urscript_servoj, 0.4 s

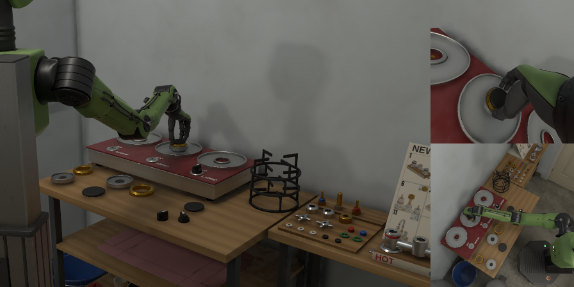R joints 51 15 52 -67 17, 723 -342 925, 1 0 -100, 90 -43 1, 57, tips 15 11 124, 24 82 125, 7 83 126, -10 43 55. Torso joints 726. Base. Camera -1319 -641 1559, 95 7 -30, 8 -100 2
servoj([0.8834, 0.2666, 0.8993, -1.1658, 0.2904])
rq_move(105)
set_thumb([0.015, 0.011, 0.124])
set_index([0.024, 0.082, 0.125])
set_middle([0.007, 0.083, 0.126])
set_ring([-0.010, 0.043, 0.055])
set_torso([0.726])
set_base([0.000, 0.000, 0.0000])

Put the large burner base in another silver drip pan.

servoj([0.8867, 0.2673, 0.9100, -1.1799, 0.2890])
rq_move(95)
set_thumb([0.015, 0.010, 0.124])
set_index([0.024, 0.084, 0.125])
set_middle([0.007, 0.085, 0.126])
set_ring([-0.010, 0.040, 0.065])
set_base([0.000, 0.000, -0.0001])
